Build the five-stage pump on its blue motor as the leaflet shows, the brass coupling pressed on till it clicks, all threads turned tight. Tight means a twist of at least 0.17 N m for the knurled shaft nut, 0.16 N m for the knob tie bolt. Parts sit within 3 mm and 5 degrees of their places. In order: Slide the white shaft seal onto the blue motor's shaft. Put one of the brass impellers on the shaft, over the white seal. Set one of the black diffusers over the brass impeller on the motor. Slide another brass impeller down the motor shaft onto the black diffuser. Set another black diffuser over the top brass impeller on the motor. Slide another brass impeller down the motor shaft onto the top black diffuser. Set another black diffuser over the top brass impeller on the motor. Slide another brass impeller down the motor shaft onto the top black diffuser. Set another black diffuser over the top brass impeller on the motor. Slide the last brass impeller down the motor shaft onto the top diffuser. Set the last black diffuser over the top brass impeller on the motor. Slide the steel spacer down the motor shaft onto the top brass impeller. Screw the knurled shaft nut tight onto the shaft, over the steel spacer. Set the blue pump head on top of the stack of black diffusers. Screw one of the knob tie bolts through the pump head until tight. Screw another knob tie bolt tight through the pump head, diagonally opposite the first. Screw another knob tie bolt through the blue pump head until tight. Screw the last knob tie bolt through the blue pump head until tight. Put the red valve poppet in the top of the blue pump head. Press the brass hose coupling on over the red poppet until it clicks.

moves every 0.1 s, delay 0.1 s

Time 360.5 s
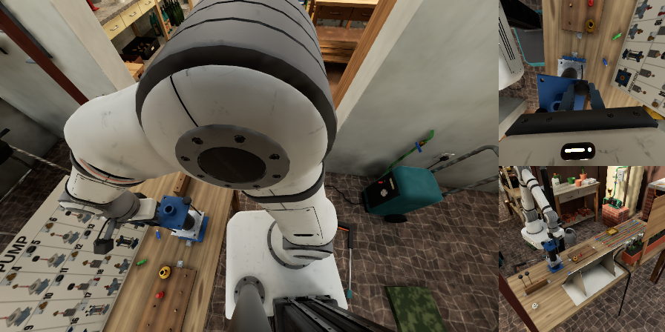C559 R424634282501600500400501509026e498518275

R496500499500549501500
R496500499500549501500
R496500500500549501500
R496500501500545501500
R497500501501529501500
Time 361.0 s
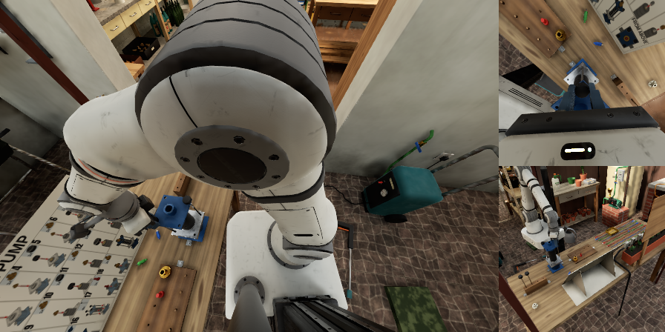C559 R424634281500600499442501581026e498518275

R498500502501512500500
hold
hold
R499500502500502501515
hold
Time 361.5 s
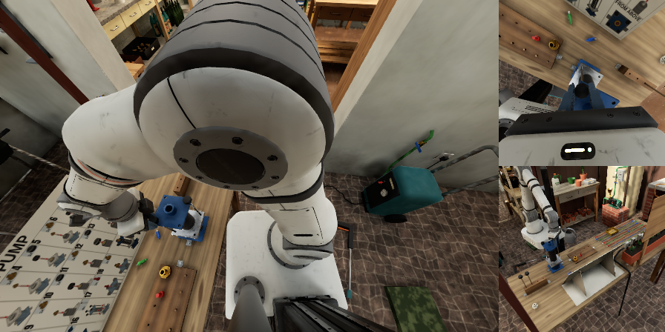C559 R424634281500600500456500590025e498518275

R499500502500502500500
hold
hold
hold
R500495500
